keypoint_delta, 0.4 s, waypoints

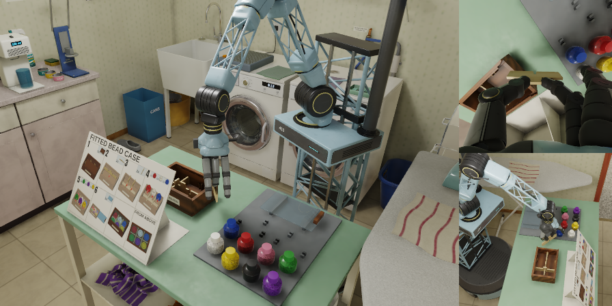R -46 701 1023, 1 100 -6, 18 -6 -98, 19, tips 0 -22 176, 30 95 177, 0 20 178, -30 94 177. Camera 1670, 1 51 86, 100 -1 0

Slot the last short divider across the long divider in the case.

R419489567508498487479500516t500506498i500500500m500490497r500500500
